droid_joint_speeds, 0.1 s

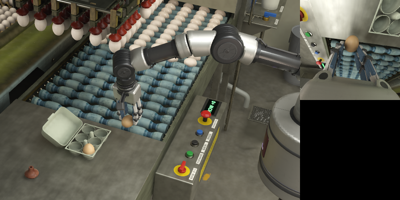R joints -18 69 46 -15 73 120, 644 138 95, -3 -27 -96, 99 -11 0, 43. Torso joints 236. Camera 161 1491 1177, 24 -78 -58, -94 -34 8

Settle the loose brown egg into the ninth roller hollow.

[0.27, -0.54, 0.74, -0.09, -0.36, -0.80, 0.65, 0.000]
